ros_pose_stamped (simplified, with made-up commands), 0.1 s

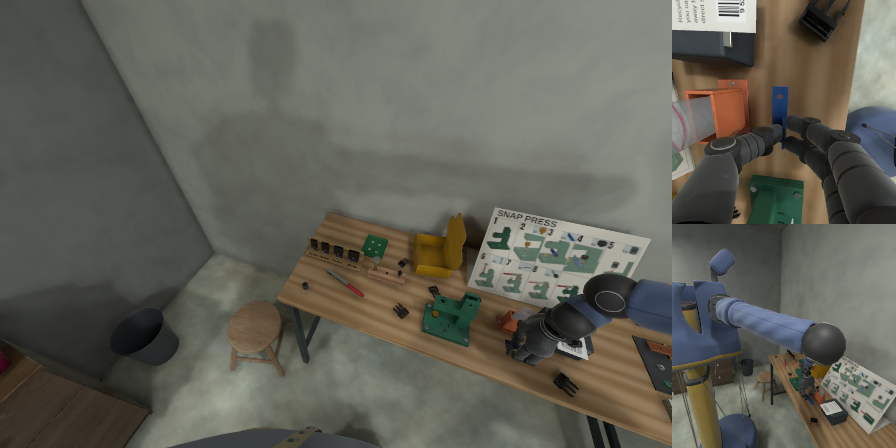R 539 -473 58, 15 -3 -99, -97 21 -15, 0, tips 0 -11 176, 15 10 178, -15 11 178. Base. Camera 135 7 883, 70 15 -70, 20 -98 -1
pose: {position: {x: 0.5392, y: -0.4731, z: 0.0576}, orientation: {x: -0.626, y: 0.776, z: -0.058, w: 0.048}}
gripper: {position: 0.0000}
thumb: {thumb_x: 0.0000, thumb_y: -0.0113, thumb_z: 0.1762}
index: {index_x: 0.0152, index_y: 0.0099, index_z: 0.1780}
middle: {middle_x: -0.0152, middle_y: 0.0108, middle_z: 0.1775}
base: {forward: 0.0000, left: 0.0000, turn_left: 0.000}

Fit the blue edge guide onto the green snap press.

pose: {position: {x: 0.5402, y: -0.4719, z: 0.0646}, orientation: {x: -0.564, y: 0.823, z: -0.057, w: 0.045}}
gripper: {position: 0.0005}
thumb: {thumb_x: 0.0000, thumb_y: 0.0024, thumb_z: 0.1700}
index: {index_x: 0.0152, index_y: -0.0011, index_z: 0.1737}
middle: {middle_x: -0.0152, middle_y: 0.0008, middle_z: 0.1733}
